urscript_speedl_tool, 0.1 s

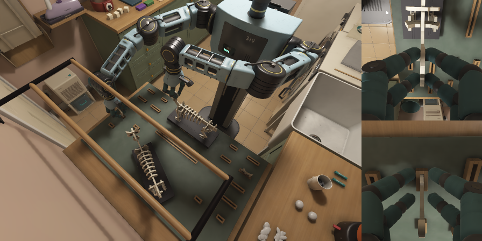R -318 729 465, 0 100 0, 63 0 78, 14, tips 19 -15 131, 19 16 131, -19 15 131, -19 -17 131. L -23 578 473, -1 100 -1, -62 -1 -79, 3, tips 19 11 130, 19 -8 131, -19 -9 131, -19 10 130. Base. Camera 1661, 1 87 49, 100 -1 0

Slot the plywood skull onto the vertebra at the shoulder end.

speedl(in_tool([0.000, 0.000, 0.000, 0.00, 0.00, 0.00]), a=5) # right
rq_move(244) # right
set_thumb([0.000, 0.012, 0.000]) # right
set_index([0.000, 0.000, 0.000]) # right
set_middle([0.000, -0.013, 0.000]) # right
set_ring([0.000, 0.010, 0.000]) # right
speedl(in_tool([0.000, 0.000, 0.000, 0.00, 0.00, 0.00]), a=5) # left
rq_move(229) # left
set_thumb([0.000, 0.024, -0.001]) # left
set_index([0.000, -0.027, 0.000]) # left
set_middle([0.000, -0.026, 0.001]) # left
set_ring([0.000, 0.027, 0.001]) # left
set_base([0.000, 0.000, 0.00])
